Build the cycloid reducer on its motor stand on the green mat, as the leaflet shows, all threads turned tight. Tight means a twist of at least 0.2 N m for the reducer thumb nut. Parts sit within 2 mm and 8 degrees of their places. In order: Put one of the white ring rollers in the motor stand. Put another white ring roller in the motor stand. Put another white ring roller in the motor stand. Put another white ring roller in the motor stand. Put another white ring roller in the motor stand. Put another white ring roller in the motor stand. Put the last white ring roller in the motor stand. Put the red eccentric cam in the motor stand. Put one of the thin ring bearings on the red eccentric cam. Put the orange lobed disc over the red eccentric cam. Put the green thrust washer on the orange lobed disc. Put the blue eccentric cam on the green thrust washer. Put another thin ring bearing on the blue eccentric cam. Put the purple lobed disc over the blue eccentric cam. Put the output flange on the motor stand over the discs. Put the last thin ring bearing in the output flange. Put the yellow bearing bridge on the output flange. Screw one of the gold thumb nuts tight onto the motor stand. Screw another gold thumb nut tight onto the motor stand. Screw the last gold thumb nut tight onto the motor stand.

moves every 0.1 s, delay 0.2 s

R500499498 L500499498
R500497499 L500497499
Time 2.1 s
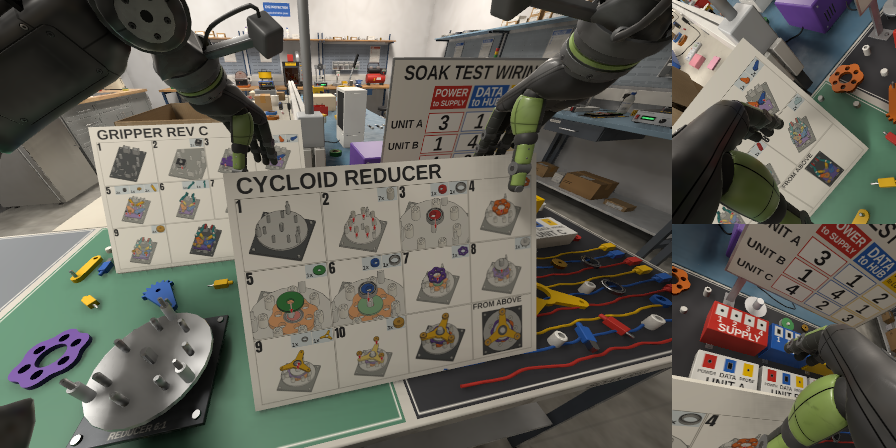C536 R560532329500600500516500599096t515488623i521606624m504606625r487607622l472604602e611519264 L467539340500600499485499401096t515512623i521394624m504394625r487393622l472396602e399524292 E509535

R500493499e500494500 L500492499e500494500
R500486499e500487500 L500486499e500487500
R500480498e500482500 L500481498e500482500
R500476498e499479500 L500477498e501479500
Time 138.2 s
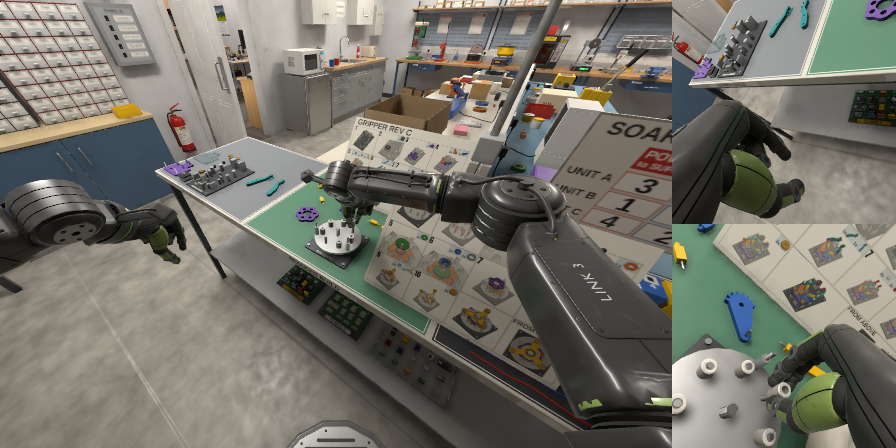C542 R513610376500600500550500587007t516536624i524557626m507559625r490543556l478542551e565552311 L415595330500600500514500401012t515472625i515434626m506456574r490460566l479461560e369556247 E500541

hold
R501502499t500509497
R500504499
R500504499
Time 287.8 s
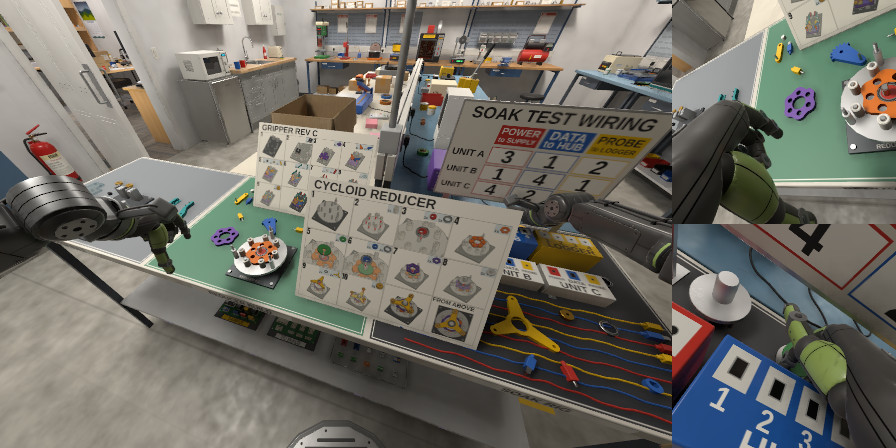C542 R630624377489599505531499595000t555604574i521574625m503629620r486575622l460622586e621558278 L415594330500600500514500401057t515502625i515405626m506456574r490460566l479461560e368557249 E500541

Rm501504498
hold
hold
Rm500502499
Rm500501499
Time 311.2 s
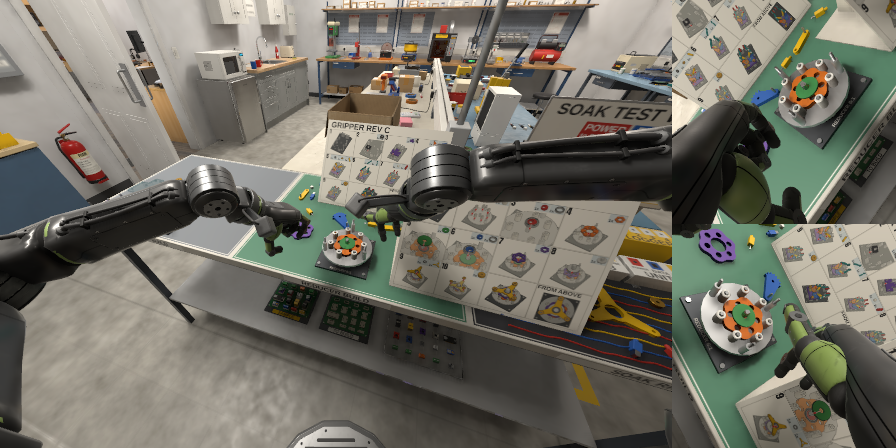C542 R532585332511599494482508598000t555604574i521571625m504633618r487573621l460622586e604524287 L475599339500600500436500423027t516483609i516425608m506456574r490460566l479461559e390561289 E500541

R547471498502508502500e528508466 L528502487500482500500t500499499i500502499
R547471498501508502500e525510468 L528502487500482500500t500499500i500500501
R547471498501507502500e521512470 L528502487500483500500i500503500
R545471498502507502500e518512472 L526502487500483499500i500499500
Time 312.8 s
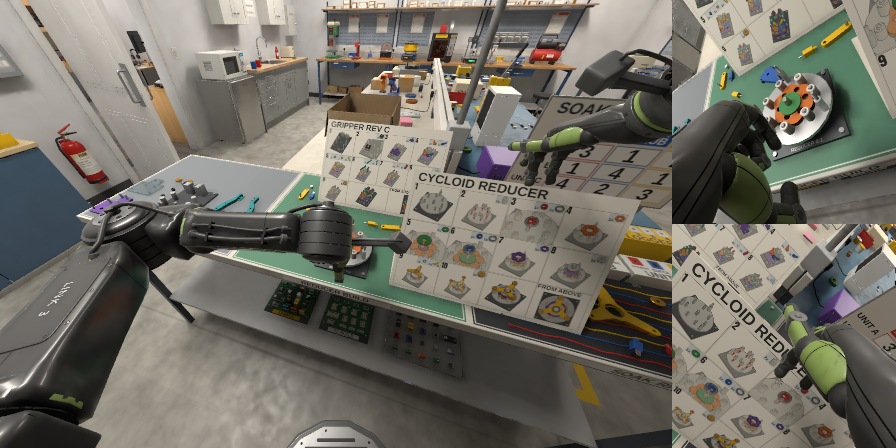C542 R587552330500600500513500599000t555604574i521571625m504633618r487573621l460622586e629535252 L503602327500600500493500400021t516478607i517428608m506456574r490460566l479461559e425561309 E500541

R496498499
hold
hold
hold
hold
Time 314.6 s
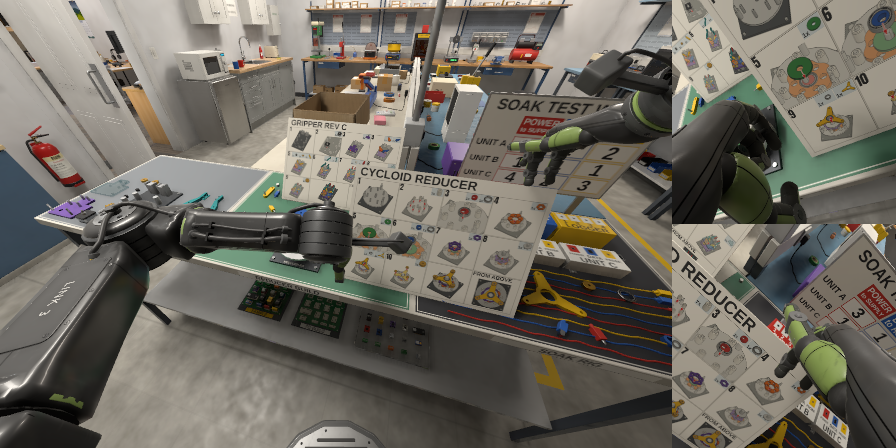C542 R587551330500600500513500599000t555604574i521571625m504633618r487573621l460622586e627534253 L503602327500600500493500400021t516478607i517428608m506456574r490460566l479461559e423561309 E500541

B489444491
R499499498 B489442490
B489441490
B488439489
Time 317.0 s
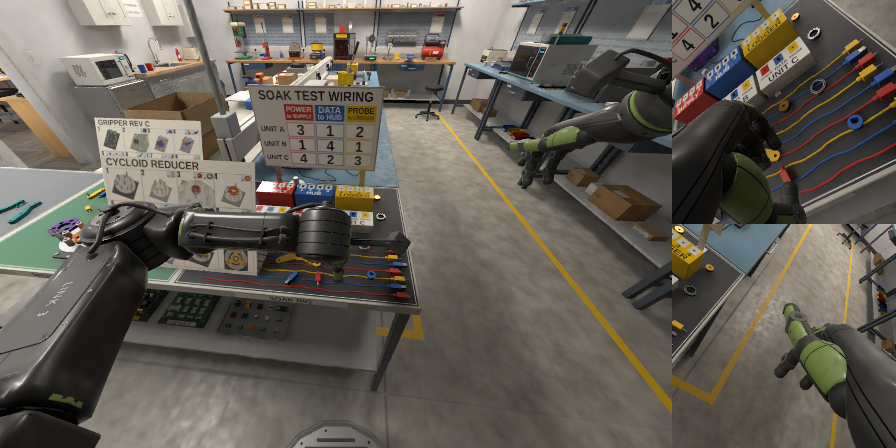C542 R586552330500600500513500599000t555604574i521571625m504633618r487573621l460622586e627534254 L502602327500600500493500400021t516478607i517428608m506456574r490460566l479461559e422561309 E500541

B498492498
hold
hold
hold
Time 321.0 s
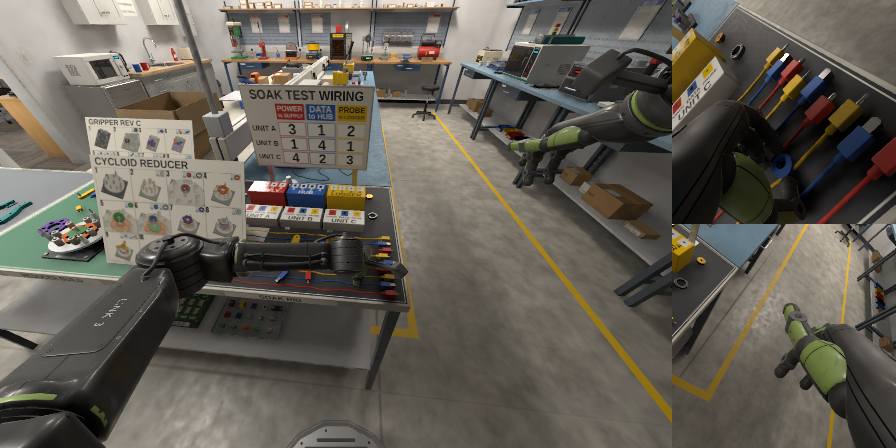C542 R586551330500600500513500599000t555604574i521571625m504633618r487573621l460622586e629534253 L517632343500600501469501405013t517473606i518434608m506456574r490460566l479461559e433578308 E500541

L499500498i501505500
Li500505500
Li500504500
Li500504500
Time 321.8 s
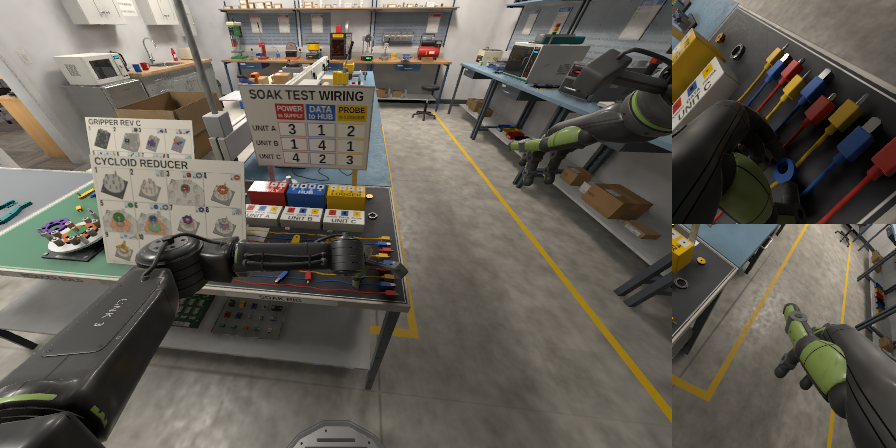C542 R586551330500600500513500599000t555604574i521571625m504633618r487573621l460622586e629534253 L517632342500600500469500405013t516477606i518442608m506456574r490460566l479461559e433578308 E500541

Lm500500497r500500497l501499498
Lm500500497r500500497l500500498
L499499500t499498499i500505498m500500497l500500498
L499497499m500500497r500500497l500500498
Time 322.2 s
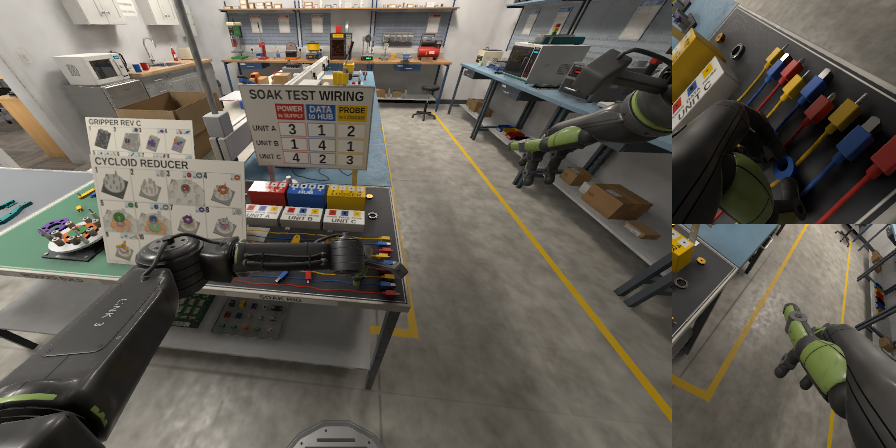C542 R586551330500600500513500599000t555604574i521571625m504633618r487573621l460622586e629534253 L517632342500600500469500405011t518474606i519441608m506456570r490460562l479460556e433578308 E500541

L499494499
L499492500m500500497r500499498l500499498
L499489500
L499486499e500491502
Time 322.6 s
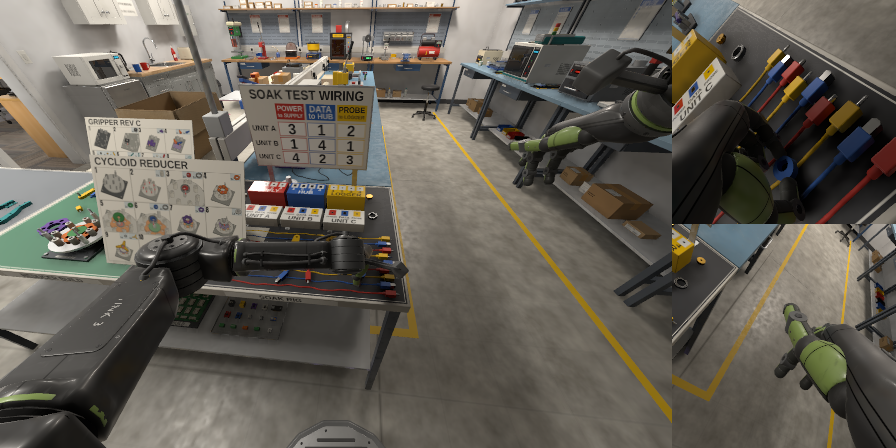C542 R586551330500600500513500599000t555604574i521571625m504633618r487573621l460622586e629534253 L517631342500600500469500405011t517474607i518441608m506456567r490460559l479460554e433577308 E500541

L499484499m500499499r499499499l500499499e502488503
L499483499
L500484499
L499487499
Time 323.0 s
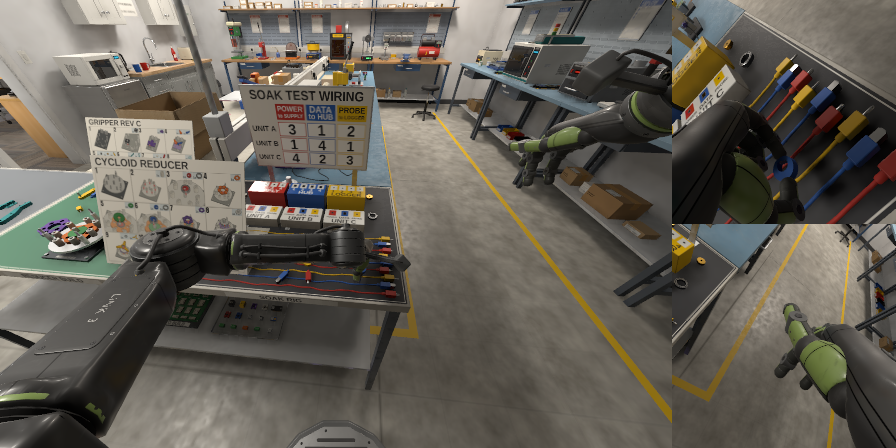C542 R586552330500600500513500599000t555604574i521571625m504633618r487573621l460622586e629534253 L517626342500600500469500405011t517474607i518441608m506456564r490459558l478459552e432574309 E500541

L499493499
L499497499
hold
hold
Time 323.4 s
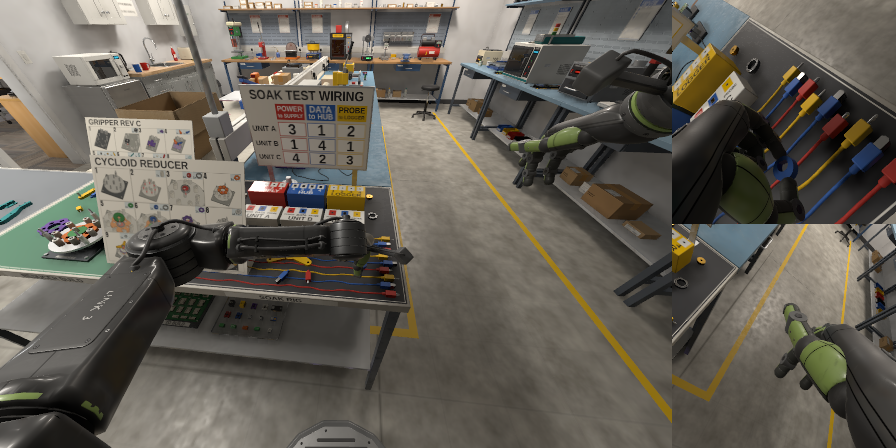C542 R586552330500600500513500599000t555604574i521571625m504633618r487573621l460622586e629534253 L517622342500600500469500405011t517474607i518441608m506455564r490458557l478459552e432571309 E500541

hold
hold
hold
L500499499
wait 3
Rt502499502i500502501m500499501l500499500
Rt519481512i499511502m500477507r500495498
Rt522453530i497523501m500439502r501481487l502479514
Rt501424543i495528498m501418473r502469468l510440511
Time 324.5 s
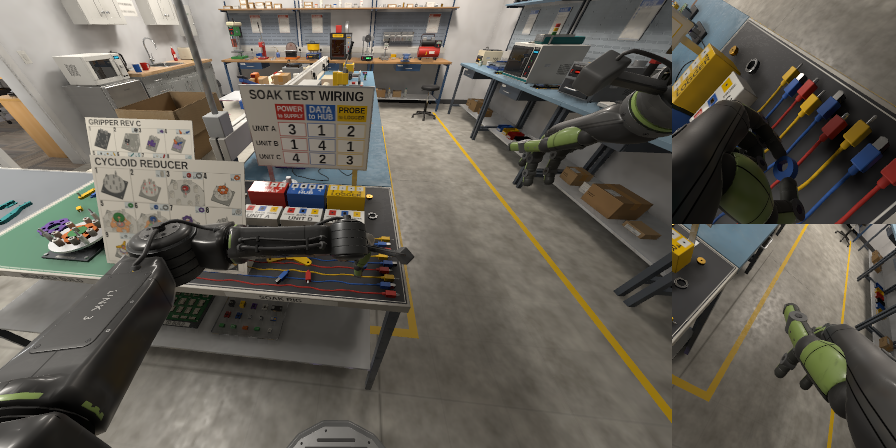C542 R586552330500600500513500599000t556603575i521571626m504633618r487573621l460622587e629534253 L517622342500600500469500405011t517474607i518441608m506455564r490458557l478459552e433571309 E500541

Rt458409540i495524496m502435452r502473453l517421481
Rt445426523m502469456r502487460l515440461
Rt457455505r501498476l510476463
Rt481479497m500499493r501499493l504497484
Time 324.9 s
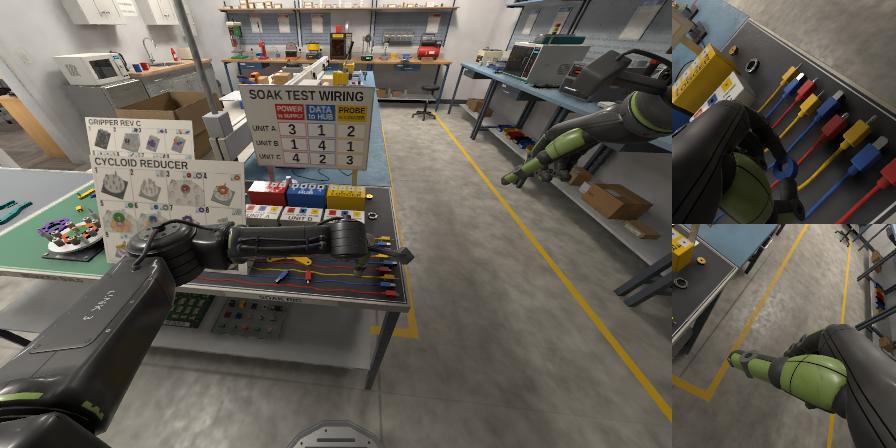C542 R586552330500600500513500599026t564534618i516600625m505550598r489542591l469562600e629534253 L517622342500600500469500405011t517474607i518441608m506455564r490458557l478459552e433571309 E500541

Rt489492498r500500498l500500494
Rr500500499l500501496
hold
hold
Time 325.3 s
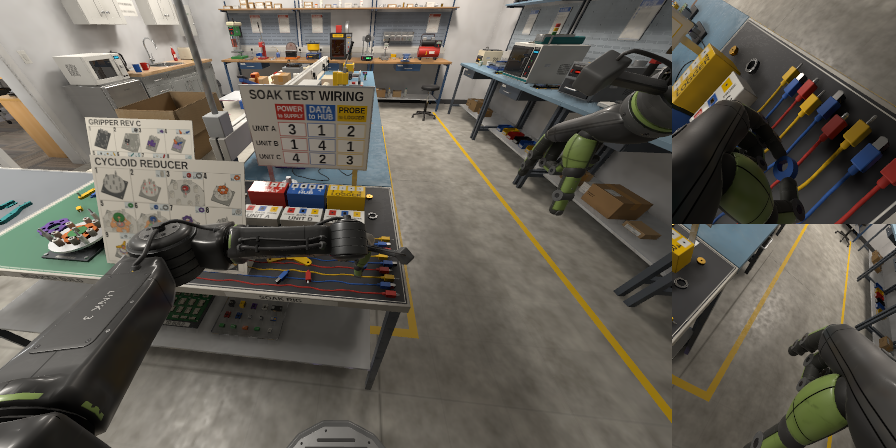C542 R586552330500600500513500599071t520488623i515605624m506543575r490539568l479538563e629534253 L517622342500600500469500405011t517474607i518441608m506455564r490458557l478459552e433571309 E500541

hold
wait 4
R490506503500503500500t500508502i500492502 L494496497500504500500
R481515508500507500500t500516501i500482498 L489492494500508500500
R471522513500510500500t500515500i500483497 L484490492500513500500
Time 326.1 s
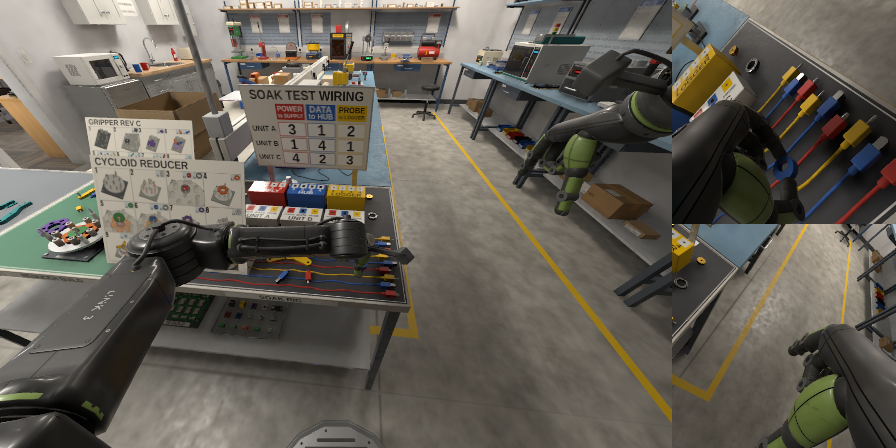C542 R586552330500600500513500599072t515488623i515605624m506543575r490540567l479539560e629534253 L517622342500600500469500405011t517474607i518441608m506455564r490458557l478459552e433571309 E500541

R466527516500513500500t500511496i500487491 L482491490500516500500
R464530517501514500500t500508491i501489485 L480491490500517500500
R464530517501513500500t500511483i500494490e476486535 L480490489500517500500
R464530517500514500500t500510486i500497493e471485538 L480490489500517500500
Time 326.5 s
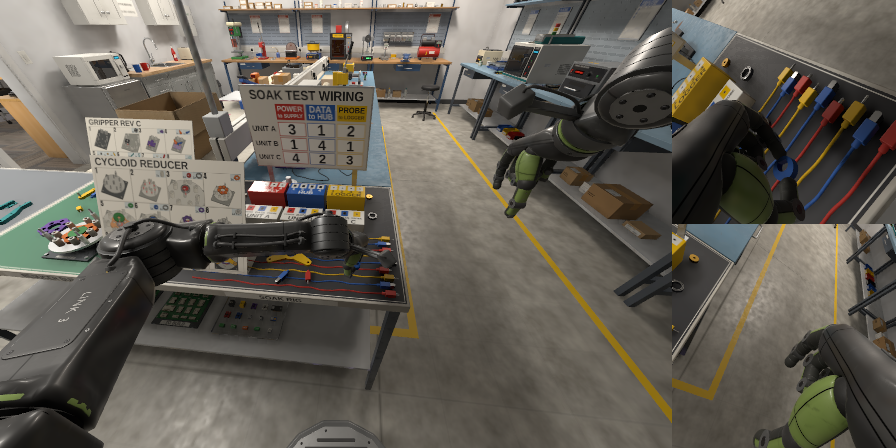C542 R576561336500600499528501596046t515504623i515586621m506543575r490540567l479539560e624530262 L511618339500600500453500412011t517474607i518441608m506455564r490458557l478459552e423569307 E500541

R465529517500514500500t500505492i500499497e466489540 L481491489500517500500
R464530517501514500500t499500500i500499499m500500499r500500499l500500499 L481491489499517500500
R465530517501514500500t500503501i501496498m501500498r500500498l500500498 L480491489499517500500
R465530517500514500500t500501499i500499500m500500499r500500499l500500499 L480490490500518500500
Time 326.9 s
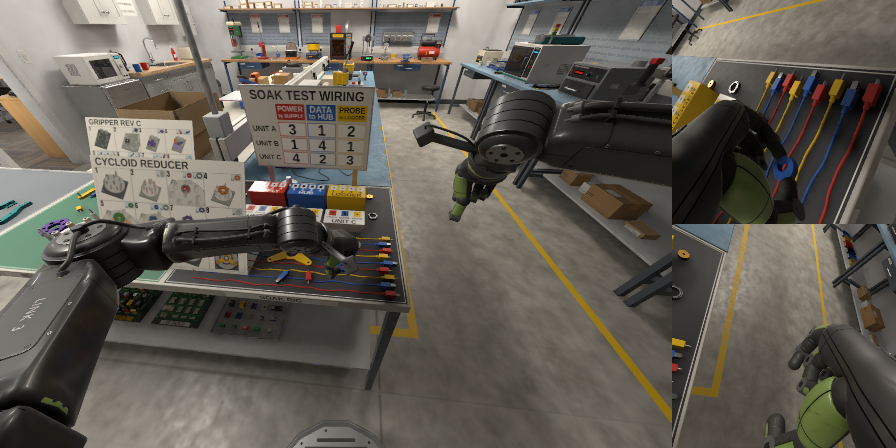C542 R560575344500600499547500588030t516516608i516579609m506543575r490540567l479539560e612524278 L503615335500600501431500427011t517474607i518441608m506455564r490458557l478459552e411566303 E500541

R464530517500514500500t501504498i501497499m500500499r500500499l501500499 L480491489500518500500
R464530517501513500500t501500498i500501500m500500501r500500501l501500501e453510533 L480491489500517500500e481492488
R465530517501513500500e452513529 L481491489500517500500e483492488
R465530517501514500500l500500501 L481491489500517500500
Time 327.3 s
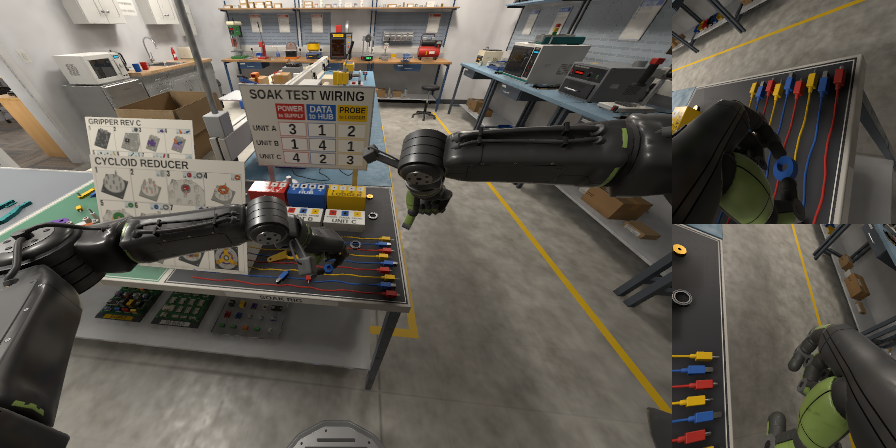C542 R545589352500600499565500576028t516517608i516576608m506543573r490540565l478539559e594526295 L495611330500600500415500448011t517474607i518441608m506455564r490458557l478459552e401563297 E500541

R465530517500514500500t500499500 L481491489499518500500
R466530516500514500500 L482491489499518501500
R467531516501513500500 L482491489500517500500
R471531514501511500500 L483492490500516500500
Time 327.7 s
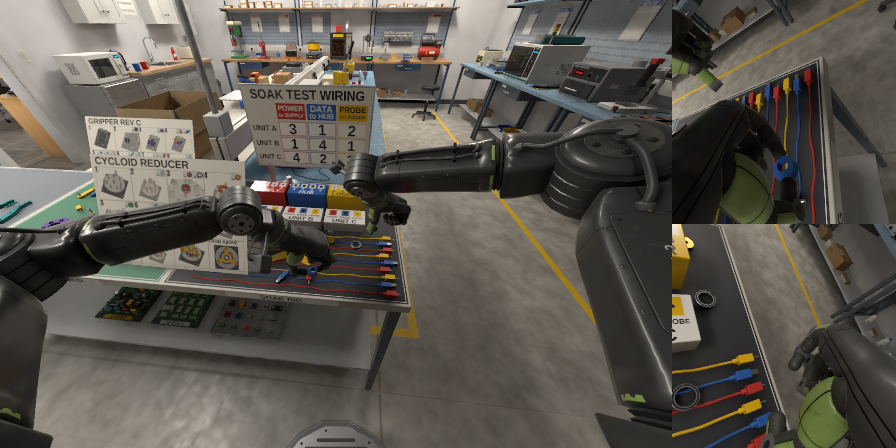C542 R530602360500600500579500561028t516517607i516577608m506543574r490540566l479539560e573534307 L487607326501600500404501472011t517474607i518441608m506455564r490458557l478459552e394561292 E500541

R477529511501509500500 L485492491500514500500
R488524506501505501500e474520503 L489494492500511501500
R496519502501502501500 L494495494500508501500
R501510499 L498497497
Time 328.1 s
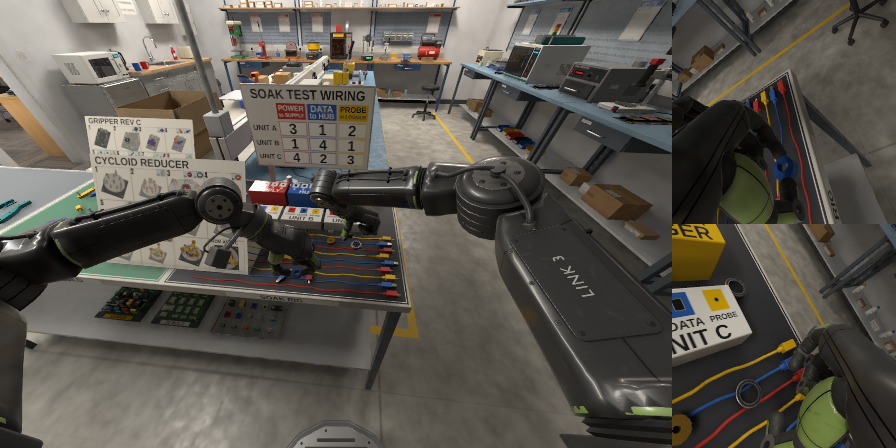C542 R517616367501600500589500546028t516517607i516577608m506543574r490540566l479539560e553547311 L479604321501600500400501496011t517474607i518441608m506455564r490458557l478459552e390561287 E500541

R502503499500500500500 L500498499500501500500
hold
hold
hold
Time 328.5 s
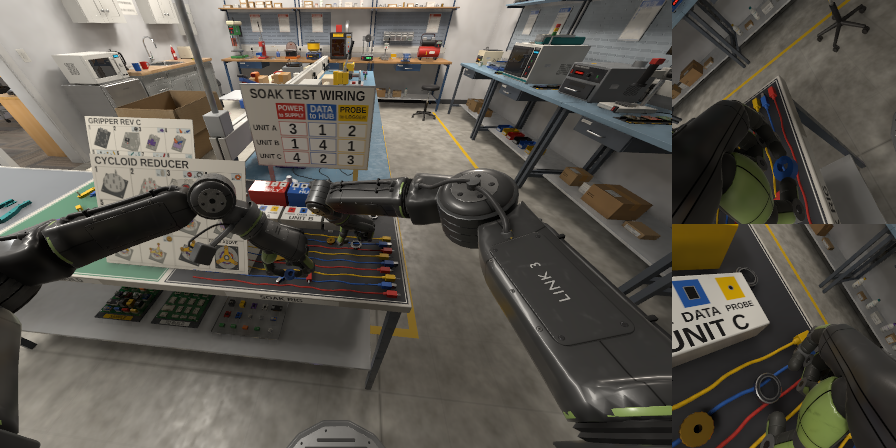C542 R515622368500600500590500544029t516517607i516577608m506543574r490540566l479539560e550550311 L477603320501600500400501503011t517474607i518441608m506455564r490458557l478459552e389561286 E500541

hold
R502498499 L502499499
R504498499 L503500499
hold
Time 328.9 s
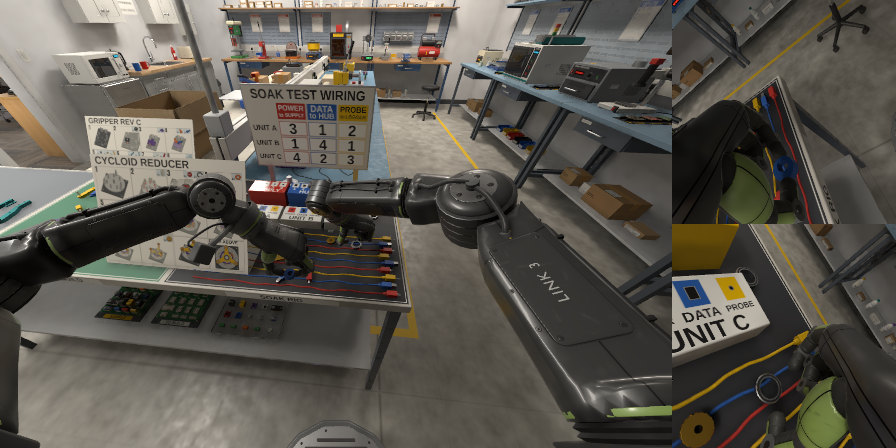C542 R515622368500600500590500544029t516517607i516577608m506543574r490540566l479539560e550550311 L477603320501600500400501503011t517474607i518441608m506455564r490458557l478459552e389561286 E500541

hold
hold
R502506501
R503514503
R503518502
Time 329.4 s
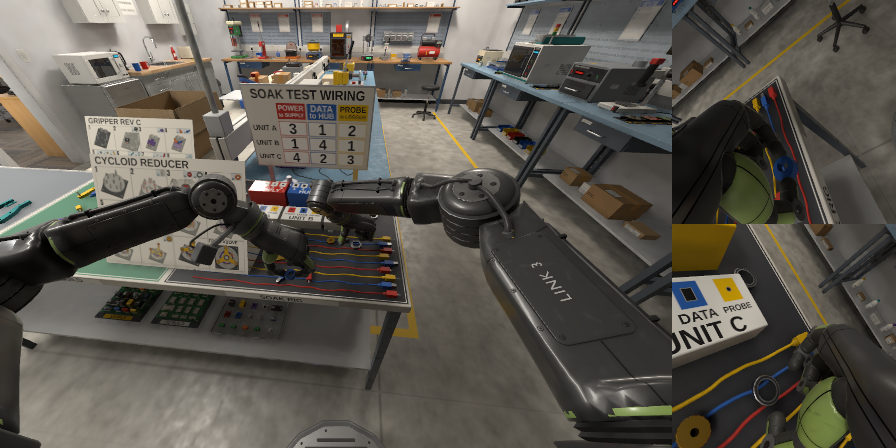C542 R516621368500600500590500544029t516517607i516577608m506543574r490540566l479539560e551550311 L477603320501600500400501503011t517474607i518441608m506455564r490458557l478459552e389561287 E500541

R502517501e499519501
R501514500
R501510499
R501504499
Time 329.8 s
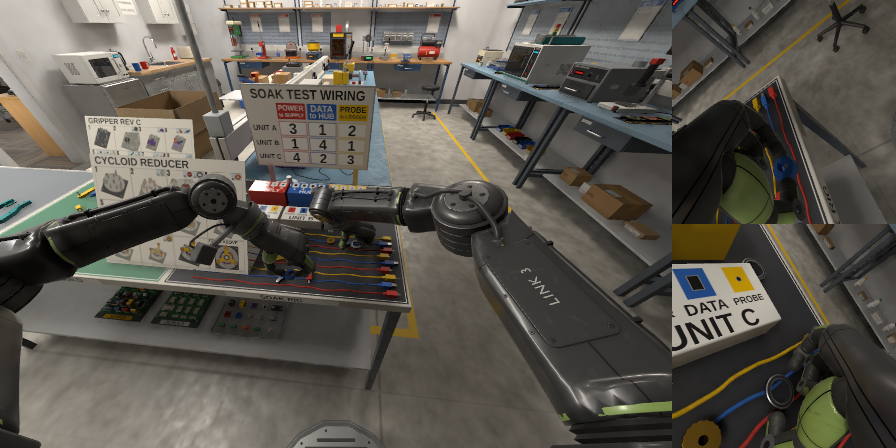C542 R517628369500600500590500544029t516517607i516577608m506543574r490540566l479539560e550556311 L477603320501600500400501503011t517474607i518441608m506455564r490458557l478459552e389561287 E500541

L501499499
hold
hold
R501502499t501506500i501495501
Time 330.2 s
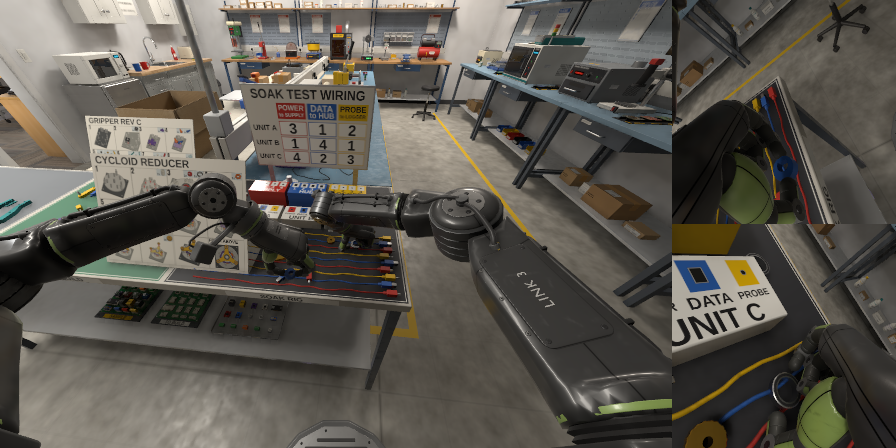C542 R517630370500600500590500544028t516517607i516577607m506543574r490540566l479539560e550557312 L477602321501600500400501503011t517474607i518441608m506455564r490458557l478459552e389561287 E500541

R502500499
hold
Ri500495500
Ri500495500
Rt500499500i500495500
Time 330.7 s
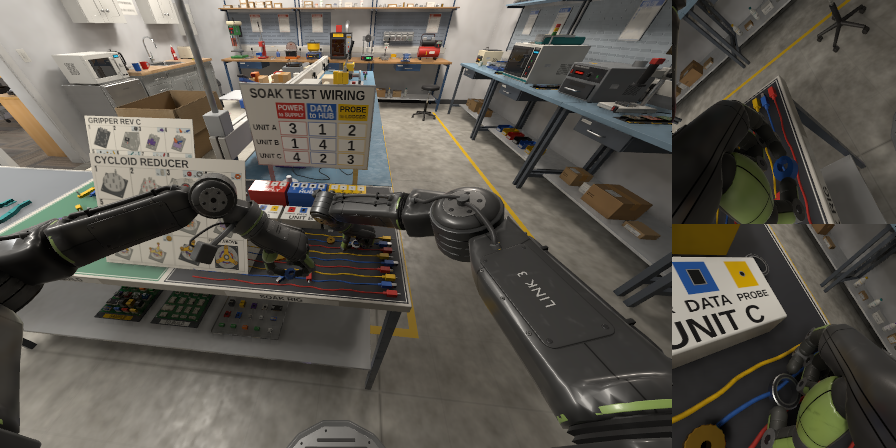C542 R517630370501600500590499544021t517522607i517573608m506543574r490540566l479539560e550557311 L477602320501600500400501503011t517474607i518441608m506455564r490458557l478459552e389561287 E500541

R500500498t499496500i500495501
Rt500500499i500499500
Rt500504499i500498499m500500497r500500497l500500498
Rl501500497
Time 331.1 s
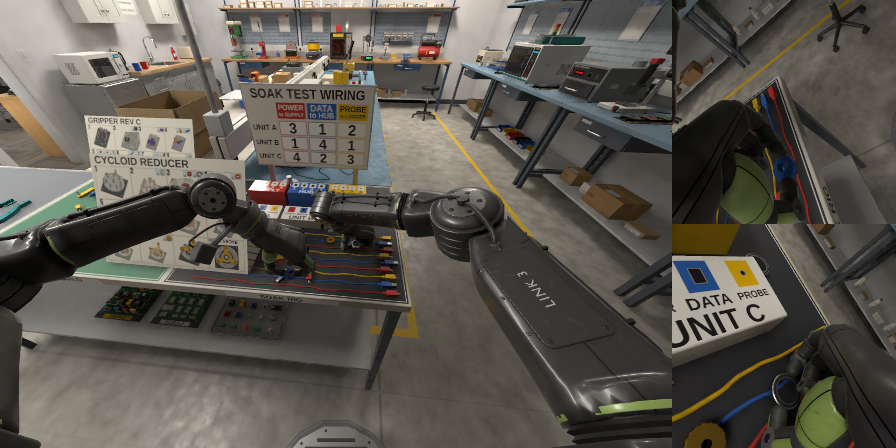C542 R517630370501600500590500544019t517522607i517568607m506543574r490540566l479539560e550557312 L477602320501600500400501503011t517474607i518441608m506455564r490458557l478459552e389561287 E500541

Rt500504499i500497499m500500497r500500497
Ri500496499m500500497r500500497l501500497
Rm500500497r500500497 Lt498498499r500499500
Rm500500497r500500497l500500498
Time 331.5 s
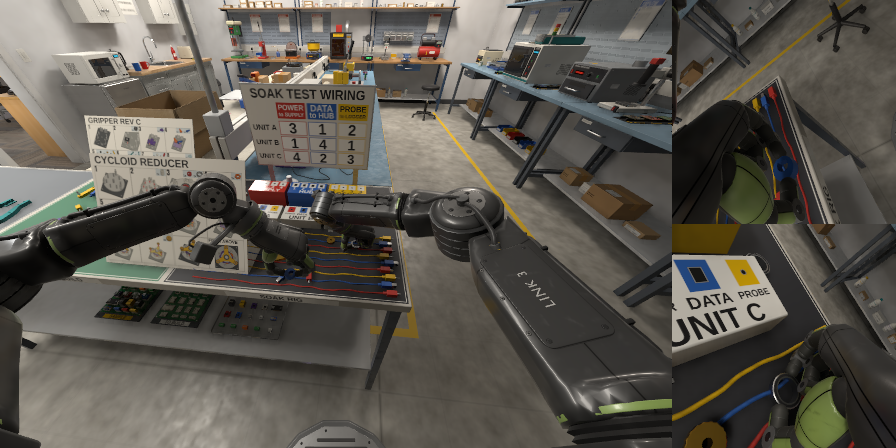C542 R517630369500600500590500544017t517524606i517568607m506543571r490540563l479539557e550557311 L477602320501600500400501503011t517474607i518441608m506455564r490458557l478459552e389561287 E500541

Rm500500497r500500497l500500498
hold
Rm500500497r499501498l500501498
hold
